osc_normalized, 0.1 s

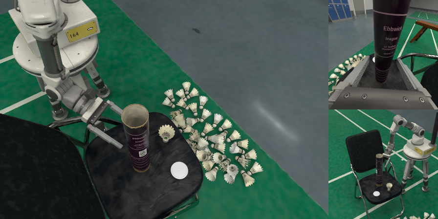R 546 12 640, 81 41 -41, 45 -89 0, 80. Camera 844 -98 1280, -40 35 -85, 60 80 5

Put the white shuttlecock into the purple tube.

[-0.077, 0.053, -0.003, -0.036, 0.078, -0.008, -1.00]
